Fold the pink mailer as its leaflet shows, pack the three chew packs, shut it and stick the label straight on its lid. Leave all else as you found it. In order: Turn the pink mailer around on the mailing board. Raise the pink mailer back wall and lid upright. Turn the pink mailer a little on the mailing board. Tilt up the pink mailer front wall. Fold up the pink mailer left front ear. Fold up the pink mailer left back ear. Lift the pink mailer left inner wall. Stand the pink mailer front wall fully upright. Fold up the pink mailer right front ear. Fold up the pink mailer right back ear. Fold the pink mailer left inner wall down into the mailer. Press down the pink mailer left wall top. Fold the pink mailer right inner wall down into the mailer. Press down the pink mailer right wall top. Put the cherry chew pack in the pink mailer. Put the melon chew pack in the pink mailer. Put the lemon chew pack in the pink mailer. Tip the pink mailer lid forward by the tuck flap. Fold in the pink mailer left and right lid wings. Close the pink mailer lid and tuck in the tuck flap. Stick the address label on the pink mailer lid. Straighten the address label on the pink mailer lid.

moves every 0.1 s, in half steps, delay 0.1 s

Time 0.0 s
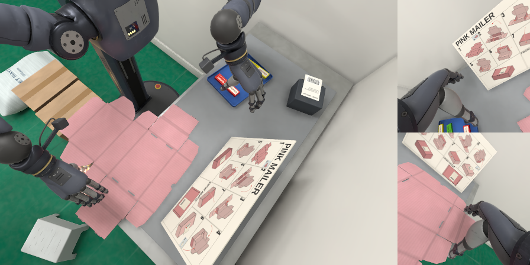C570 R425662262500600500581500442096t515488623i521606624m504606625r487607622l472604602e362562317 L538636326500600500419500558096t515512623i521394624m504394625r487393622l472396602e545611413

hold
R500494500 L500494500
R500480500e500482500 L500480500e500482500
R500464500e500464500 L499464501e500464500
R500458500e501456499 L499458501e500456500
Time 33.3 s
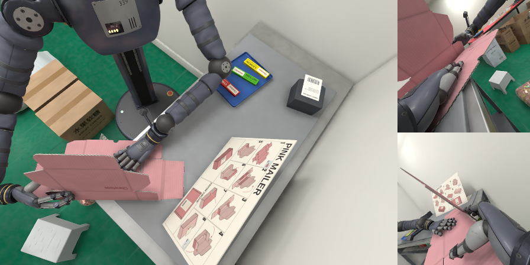C570 R395680263574531560567473431096t515488623i522603625m504606626r488607621l472604602e340662326 L444706288469590469563544564029t554396575i527357597m504347602r483355598l459375583e529661374

R493514507460472527500e490468474
R494510502463470530500i498502499e489464472 Lt502501500
R494508500465470533500 Lt503501500r500504504
R496506498467472532500m500497500
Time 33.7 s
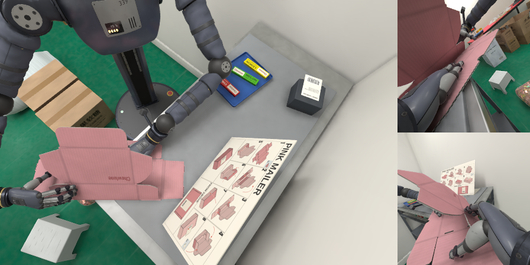C570 R392683264551562560585473456096t515488623i520606624m504608625r488607621l472604602e338656321 L444706288469590469563544564029t555396574i527357597m505347602r483355598l459375583e529661374

R497504497491492511500
R501506499522516483500i500498501m499494501
R504504496542530469500 Lt502501500
R506498492546534465500 Li500507508r500504505
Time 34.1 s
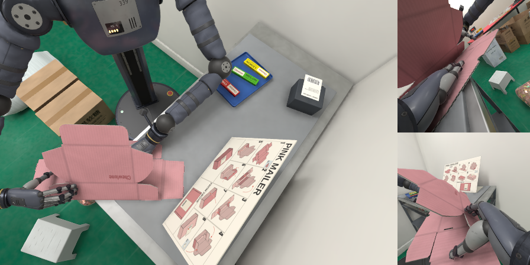C570 R393683264557555561581471449096t515487623i520606624m504607625r488607621l472604602e339657322 L444706288469590469563544564030t556396574i527357597m504347602r483355597l459375583e529661374

R507492486550534469500i501499500m500495501 Lt501501500
R507490483554532474500i501500500m500496501
R507486481558530478500 Li500506507r500503504
R507484478560528484500 Lt501500500r500505505
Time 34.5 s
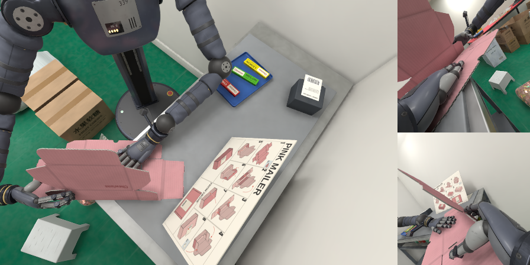C570 R395679261579518558561482423096t515488623i521606624m504605626r488607621l472604602e340663328 L444706288469590469564544564030t556396574i527356597m505346602r483355597l459375583e529661374

R507482472563524490500e482500522 Lt501501501i500505506
R505478466563520493500 Li500506506r500506506
R504478459563516495500m500499500 Li500506507r500504504
R503480455564514497500m500501500 Lt503501500
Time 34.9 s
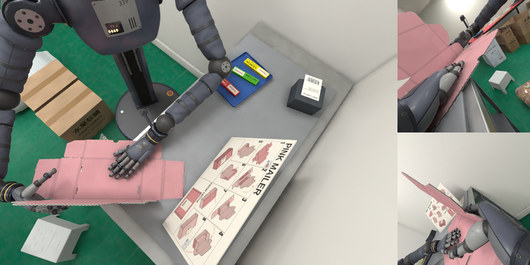C570 R397673255588489547548517414096t515488623i521606624m504604626r488607621l472604602e336662330 L444706288469590469564544563030t556397574i527356597m504347602r482355598l459375583e529661374

R500482452562512498500 Li501506506
R493486453557510501500m500502500 Li500507507m501512511
R467492465538508501500 L501532504t501500501i501506506
R437498483m500502499 Lm502511510
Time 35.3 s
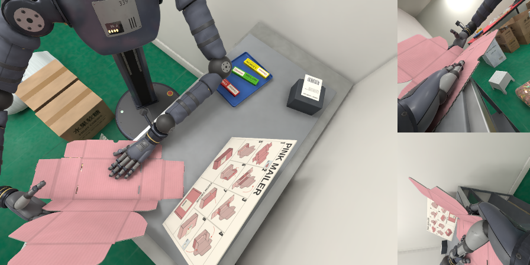C570 R395668245591473533542549424096t515488623i521606624m504605626r488607621l472604602e334657327 L444706288469590469564544563030t558397574i526357598m504347602r482356598l459375583e529661374

R421504495e492492499 Lt498499500
R418504498500500500500 Lt499500500i501505505m502511510
R419504496 Lt499500500
R421502495 Lt499500500i501505504m502512511
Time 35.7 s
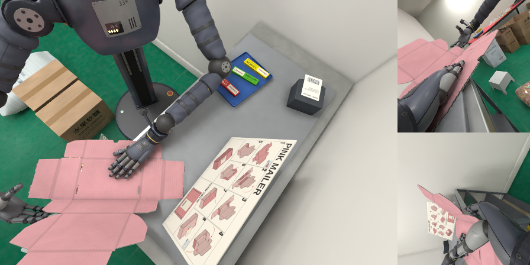C570 R378669245591473532542550424096t515488623i521606624m504607625r488607621l472604602e332655326 L444706288469590469563544563029t557397574i526357598m504347602r482356598l459375583e529661374

R446502497 Lt499499500i501505503r500503503
R479502497 Li502504502
Lt499499501i502503502
Li502505503
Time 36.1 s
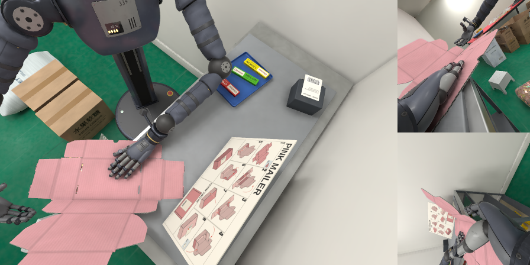C570 R371669245591473532542550424096t515488623i521606624m504607625r488607621l472604602e332653325 L444706288469590469564544564030t557396574i527356595m504346601r482355597l459375583e529661374

Lt499500501i501506504
Li501506505m503513513r501504505
Lt493498501i501504504
R502504496 Lt496499501i501504505
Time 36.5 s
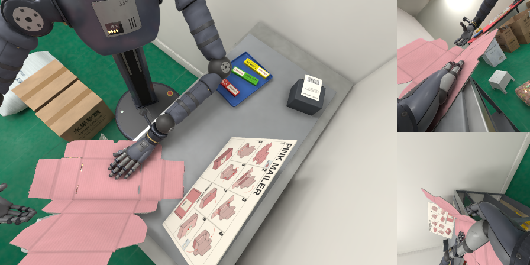C570 R371669245591473532542550424096t515488623i521606624m504607625r488607621l472604602e332653325 L444706288470590469564544564029t555395574i527357595m504346601r482354597l459375583e529662374

Lt498500501m502513513
Lt501501501i501504506r500505505
hold
Lt502502501i501505506r500505506
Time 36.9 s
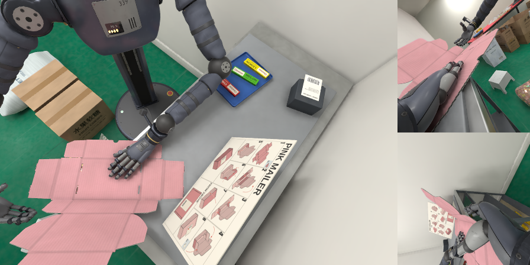C570 R371669245591473532542550424096t515488623i521606624m504607625r488607621l472604602e333653324 L444706288470590469564544564029t553395574i527356595m504346601r482355597l459375583e529662374

Lm502513513
Lt503502501i500505506
Lt501501501i500505506m502513513r500504505
Lt501501501m502513513r500505505e497490487
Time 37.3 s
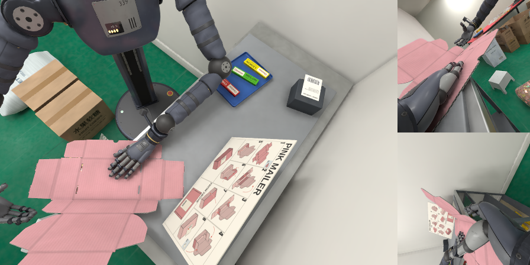C570 R371669245591473532542550424096t515488623i521606624m504607625r488607621l472604602e333653324 L444706288469590469564544564030t554396574i527356596m505346602r483355597l459375583e529661374

Li500505506r500506506e500480479
Lr500507507e503470473
Lr500505504
Lt502501501
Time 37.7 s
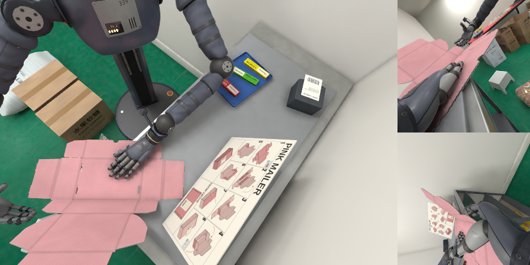C570 R371669245591473532542550424096t515488623i521606624m504607625r488607621l472604602e333653324 L444706288469590469564544563029t553396575i527356597m504347602r482355598l459375583e530658372

hold
Lt502500500r500506506
Lt502501500i500505506
Lt504501500
Lm502512512
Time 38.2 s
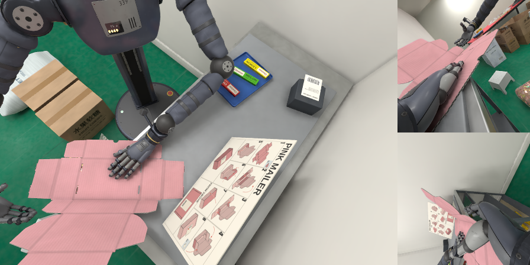C570 R371669245591473532542550424096t515488623i521606624m504607625r488607621l472604602e333653324 L444706288469590469564544563029t554396574i527356597m504346602r482356597l459375583e530658372

Li500504504
R492504491496500511500t500507502i500494501m500494500r500494500l500497502 Li500504505
R478508482485502532500 Li500504504
R469508474479506548500m500494501r500494500l501497502 Lm502512511
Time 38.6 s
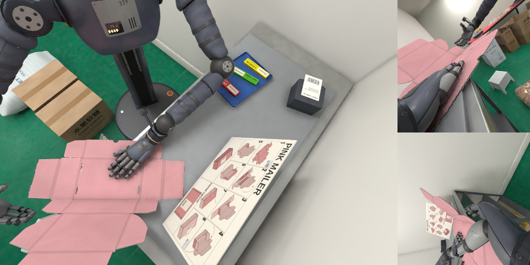C570 R369670244593484532536550421094t515492624i521600625m504602625r488602621l472602604e331651323 L444706288469590469564544563030t556396574i527356597m504346602r482355597l459375583e530658372

R469508471475506554500t500506502i500498501m500500501l501497501 Li500505506
R471506473474506555500t500501500i500499500m500498500 Li500506506m502512511r501506507
R473506473474506555500 Li500504504
R477504475474506555500t500498499l500499501e461448516 Lt501501500i500504504
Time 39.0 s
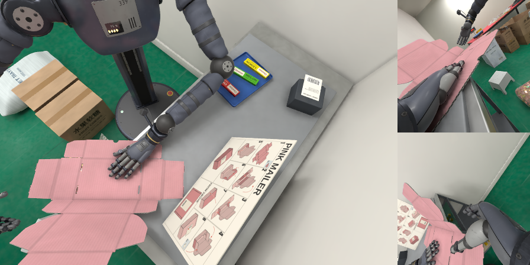C570 R363673238592527527513544411088t515496625i521598626m504599625r488600621l473599605e324642325 L444706288469590469564544563030t557396574i527356597m504347602r482355598l459375583e530658372

R484506476474506555500i500501500e462446518 Lr501504505
R494508478475506557500e465440518 Lt500500501i500505505
R503506482475506557500l500501500e468432515 Li500506505
R511504485474506555500e473420508 Lt502501501
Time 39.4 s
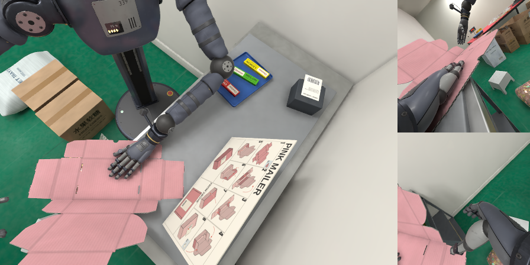C570 R360675234573567515494528404090t515494624i521599625m504599625r488600621l473598605e317629329 L444706288469590469564544563030t557396574i527356596m504347602r482355597l459375583e530658372

R519504488475506554500e482410500 Lt500500501m503512512
R525504492476506551500e492422494 Li500504504r501504505
R524504494477504547500e499460493 Le497488484
R526506496479504545500 Lt501501501r500503504
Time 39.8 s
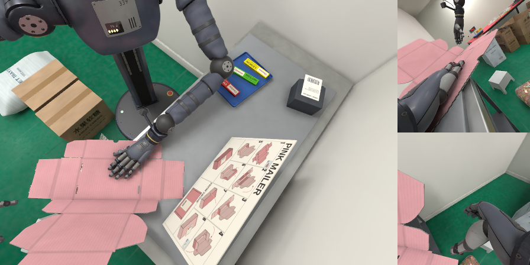C570 R364676232543590498484506401090t515494624i521599625m504599625r488600621l473598606e314614328 L444706288469590469564544564030t557396574i527356595m504346601r482354597l459375583e530658372

R524504494477504547500 Lt500501501r501505505
R526506493476506551500 Lt499500501i500504505r500504505
R535514491477506550500 Lr500505506
R543524488477506544500 Lt499500501i500504505m502513512r500504504
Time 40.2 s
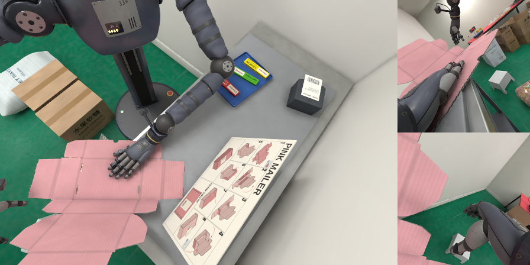C570 R369678231509598481483483403090t515494624i521599626m504599625r488600621l473598606e318628327 L444706288470590469564544563030t557396574i527356596m504346602r482355598l459375583e530658371

R544546493485502529500 Li500506507
R540564500495500512500 L501530504t500501501i500507507
R528554505 L501524504i500506507
R518526508 L502518506t499500501r500503503
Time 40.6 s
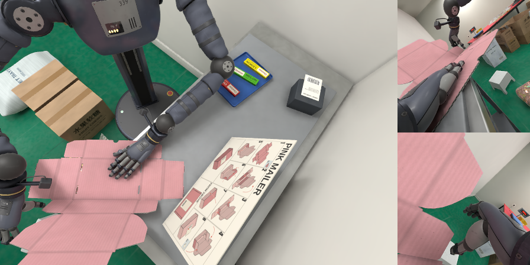C570 R377688231496597475485474405090t515494624i521599626m504599625r488600621l473598606e325643325 L444706288470590468564544563029t556397575i527357597m504348603r482356599l459375583e530658371

R515506511 L502512506t498499500
R516502512500500500500 L502506506t499499499i500505505r500503501
R519502513500498500500 L505508517510498491500m503511511r501502500
R523502514500496500500 L508512530509494492500m503510510r501501499
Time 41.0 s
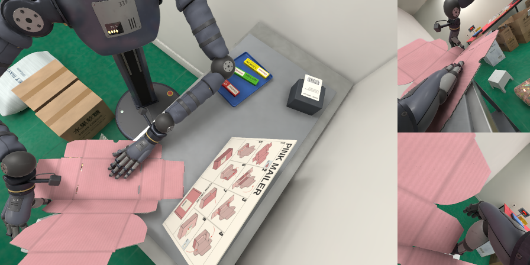C570 R380688233496597474485474405090t515494624i521599626m504599625r488600621l473598606e326645325 L444705288471591470564541564027t555396575i527359600m504349605r482357600l459375583e531657371

R529500517500494500500 L512514540507492496500i500503503m503509509r501501499
R532500518500494500500 L513514545506492495500i500502502m503509509
R532500515500496500500 L516512542506492495500r500500499
R533500513500496500500t503498500 L516512539504490496500i500502502r500499499
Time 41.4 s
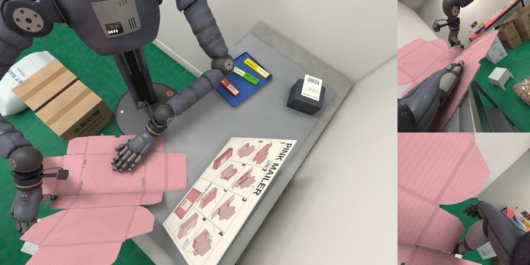C570 R386688237497597474489474404089t513495624i521599626m504599625r488600621l473598606e327647325 L446705296474592470560540570028t555396574i526358599m504348604r483358598l459375583e532664381

R535500512500494500500 L518514538504490496500i500502502m503509509r500498499
R536500514500494500500 L518512538504492496500i500501501m503509508r500500502
R539500511500494500500t504498500e516512491 L521512535504492496500m502510509
R541500507500496500500e519512488 L522512531504492496500r500500501
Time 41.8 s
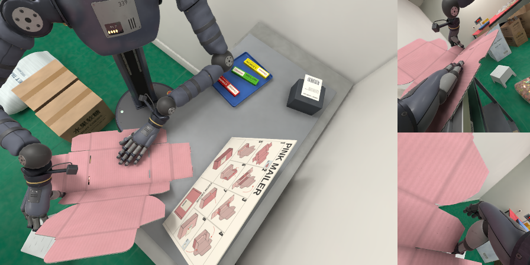C570 R393688240498597474493474404089t513495625i521599626m504599625r488600621l473598606e329649324 L449705302476592468555540573028t555396574i527358598m505348603r483356598l459375583e533668388

R530500503500498500500e516512491 L517512522504494496500m502508508r499499499
R514500501t504498499 Li500501501m502508507
Lm502507507
Rt505498499 Li500501501
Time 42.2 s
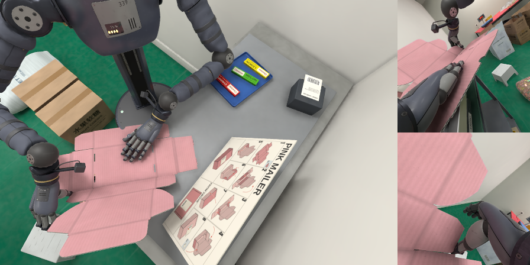C570 R397688240499597474495474404090t514495624i521599626m504599625r488600621l473598606e332651323 L451705305478592467552540575029t555396574i527357597m505347602r482355597l459375583e534671394

Lm502508508
Lm502508508r500501501
R510498502500500500500t504498500 L508508506507498496500
R530492503500496500500 L520506517509494495500i499501502
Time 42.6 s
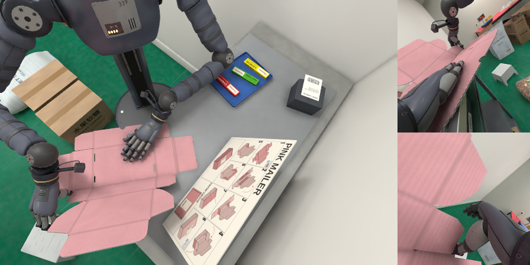C570 R398688240499597474495474404089t515495624i521599626m504599625r488600621l473598606e332651322 L452705306478592468552539576029t555396574i527357597m505347602r482355597l459375583e534671395

R549488504500494500500 L529504527510492494500m501508508r500500501
R558488505500494500500t504497500 L533504532510490494500
R558492505500494500500 L533504532510488494500i499500500
R556496506501494499500 L534502529512488495500i499501501r500500499
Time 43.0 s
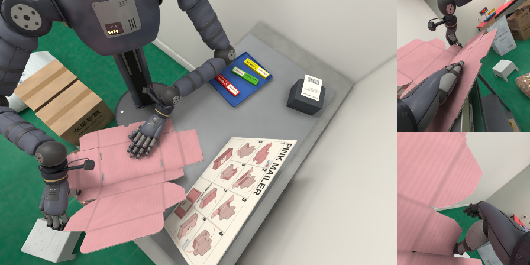C570 R409686241500596474500474404089t516495625i521599626m504599625r488600621l473598605e339655319 L458704311483594469547535581029t555396574i527356597m505347602r482355598l459375583e536671401

R555498508501494499500 L531502529512490495500i499500500m501507508r500499499
R556498506500494500500 L534502529513488494500r500500499
R558498508500496500500t502496499 L532504530510488494500i500501501
R558500508500496500500 L531506529507488496500i500501500m500507507r500501501
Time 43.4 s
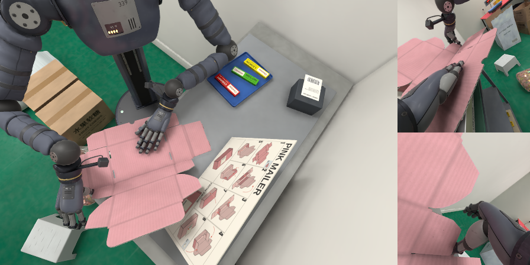C570 R420686243501597474504474404089t516495625i521599626m504599625r488600621l473598605e348660317 L464703317487595473541530586030t555396574i526356597m506346602r482355597l459375583e539670407

R558500508500494500500 L531506526506490498500i501501501m499507507
R558500508503494500500e541508485 L531508526506490498500i501500500
R560500508501494499500e542506484 L531508526506488498500m499508508
R563502511500494500500 L532508527504488499500m498508508
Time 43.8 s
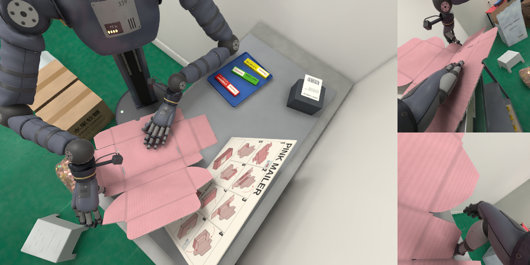C570 R432686244503597474509474404090t513494624i521599626m504599625r488600621l473598605e356662314 L470703322490596472534530589030t555396574i527356597m506346602r482355597l459375583e541670414

R562502512500494500500t505497500 L534508526504488499500m498508508
R560502511501494499500t506497500 L532508525506488498500e514490528
R549504507501496499500 L527508521506490498500m498507508
R528502505500498500500t505498499 L516508512506494500500m497507508
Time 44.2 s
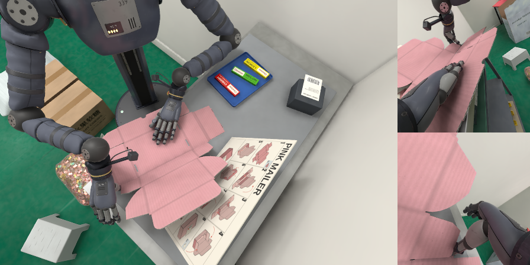C570 R444686246504597475514474404090t515494625i521599626m504599625r488600621l473598605e365664312 L476703327492595471528530591029t555396574i527356597m505347602r482355598l459375583e543668421

R508500501 L507498507510496499500
R499490496 L504474510516498497500m497507507
R495482494 L503452513522500494500m498507507
R492476491t499500500 L502440514522500494500m499506506
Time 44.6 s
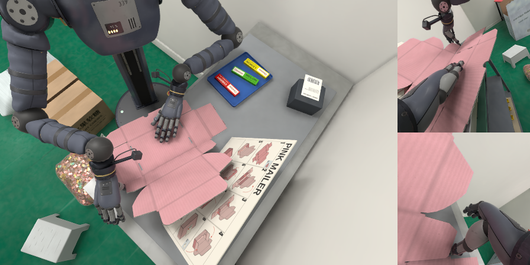C570 R445684246504597475514474404092t519492624i521599626m504599625r488600621l473598605e366663311 L477698330494598479527522594026t555396574i527357597m503352608r482355598l459375583e545666418

R493478493t497502501 L499444514516500494500m501497497
R495488497t496502501 L499468508510500496500m501494493
Lm502494493
L500500500m501496496
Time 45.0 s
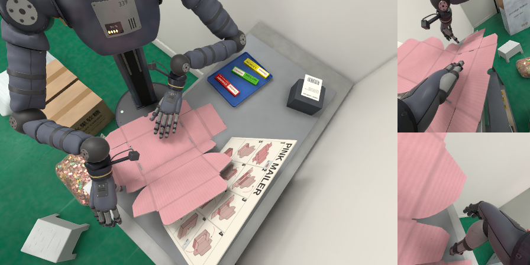C570 R444681245504597475514474404091t515494625i521599626m504599625r488600621l473598605e366662310 L477690332496599487527514595028t555396574i527357597m504349604r482355598l459375583e546664412

hold
Lm500499499
hold
R499498501
hold
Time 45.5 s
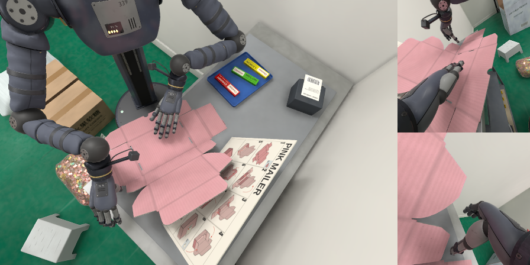C570 R444681245504597475514474404090t515494625i521599626m504599625r488600621l473598605e366662310 L477690332496599487527513595029t555396574i527357597m504347602r482355598l459375583e546664412

hold
hold
R499494501 L500494500
R499482501e497480500 L500482500e503478500
R500464500e499460499 L500464500e503460500
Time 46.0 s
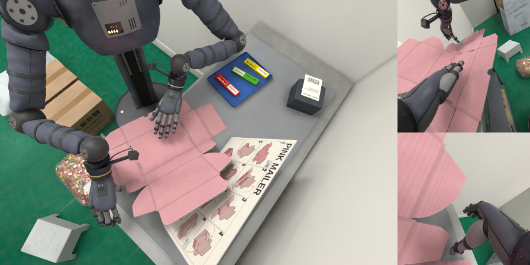C570 R444679245504597475514474404090t515494625i521599626m504599625r488600621l473598605e365661310 L477689332496599487527513595029t555396574i527357597m504346602r482355598l459375583e547663411

R500450500e500452497 L500452500e503452500
R501446501e502454496 L501446501e502454496
R500450500e500456497 L500450500e501456499
R500456500e500458500 L500456500e500458500
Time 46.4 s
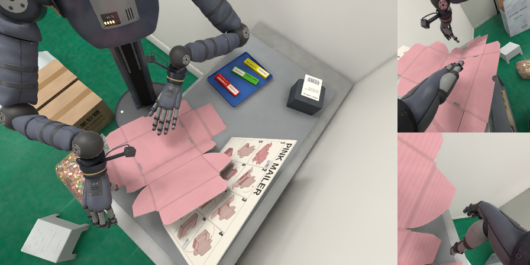C570 R444668245504597475514474404090t515494625i521599626m504599625r488600621l473598605e366651309 L477678332496599487527514595029t555396574i527357597m504346602r482355598l459375583e547653411

R500462500e499460501 L500460500e500458503
R500470500e498462504 L500470500e500460506
R500486500e498476504 L500486500e498476507
Le500492503
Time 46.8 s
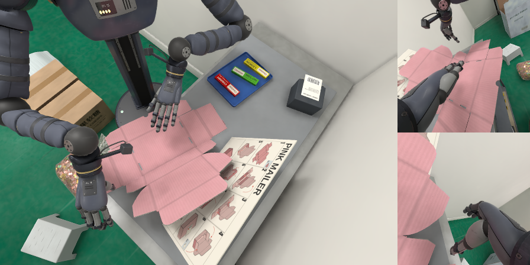C570 R444662245504597475514474404090t515494625i521599626m504599625r488600621l473598605e365643310 L477671332496599487527514595029t555396574i527357597m504346602r482355598l459375583e547645412

hold
hold
hold
hold
Lt510508504i497505505m500507507r500502502
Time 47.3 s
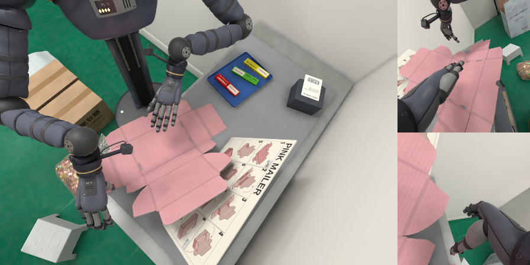C570 R444662245504597475514474404090t515494625i521599626m504599625r488600621l473598605e365643310 L477672332496599487527513595029t555396574i527357597m504346602r482355598l459375583e547645412

Lt523532520i493516515m499545524r500520515l501510510
Lt515562538i490528522m500591509r504571519l506542522
Lt481586546i491529520m502597471r507598486l515576505
Lt442587531i495520511m503563450r507580456l517572472
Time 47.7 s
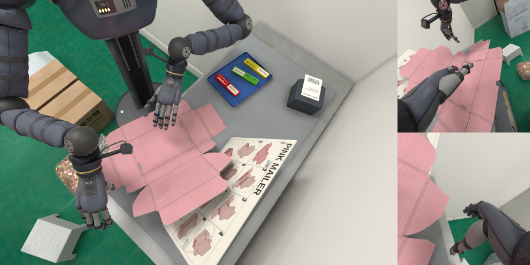C570 R444662245504597475514474404090t515494625i521599626m504599625r488600621l473598605e365643310 L477672332496599487527513595026t577437601i519377615m504416623r485402620l464401601e547645412

Lt445559513i498513506r504536454l508544460
Lt469530499l505511471
Lt492512497i500503501m500500496r500501493l504501491
Lt494504498r500499495l502500495
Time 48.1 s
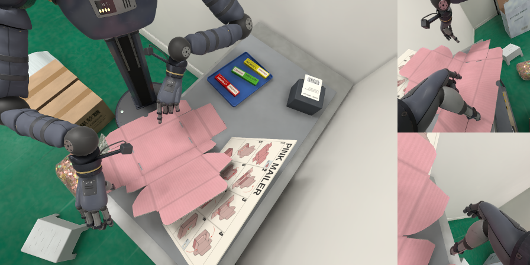C570 R444662245504597475514474404090t515494625i521599626m504599625r488600621l473598605e365643310 L477671332496599487527514595069t520509624i515394624m506457576r490461571l477461564e547645412

R491502524500498500500t500507500i500492500m500491500r500491500l500492503 L497502500500498500500t495489501i500508502m500500499l502500496
R478508562500494500500t500511500i500488500m500487500r500487500l500489504 L494508502499494499500t496484500i500515501r500499497
R471512582503482503500m500488500r500488500l500489503 L488512505499492499500t499484496i500517496
R473510572505462506500t500509499i500490499m500495500r500495500l499496500 L485512508500490497500t499487490i499513493
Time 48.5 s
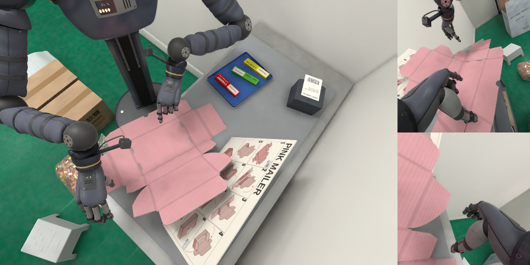C570 R441663253504597475517475405072t515502625i521590626m504589625r488590621l473587610e358645314 L477673332497599487524514596053t516499624i515406625m506456574r490460566l479461560e545647412

R481508560507448507500t500508499i500496500m500495500r500495500l499501499e420462512 L488512505500490497500t500487484i500513483
R488510553507444507500t500503500i500496500l499503498e426454507 L489514502500490497500t500494490i501508488
R500512551507444507500m500499500l499503498e443458505 L490514501500490497500t500495492i500503493
R512514550507444507500t500506500i500494500m500499500l499503498e463466501 L490512504500490497500t500498498i500500501
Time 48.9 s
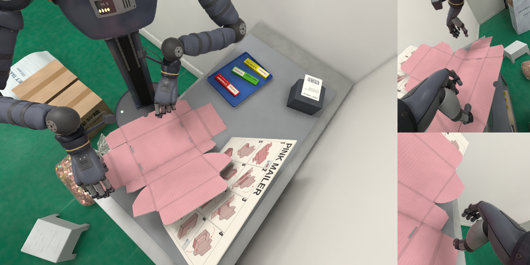C570 R437665266507598481552480417059t515509624i521583625m504583625r488584621l473582611e343636316 L474676333500599487518513598031t516486610i516422609m506456574r490460566l479461560e540651411

R524514548507444507500t500502500i500499500l499505498e482472492 L490512506499490499500t500492498i500506500m500500498r500500498l500500498
R533516540507446507500t500507500i500497500m500497500l499503498 L491514505500490497500t500499500i500502499m499500500r500500499l500499500
R539516535507446507500t500499500i500502500m500499500l499503498 L490514504501492499500t500494499i501507497m500500498r500500498l500500499
R543516534507444507500l499502498 L490512504501490499500t500503499i500497498m500500501r500500501l500500501
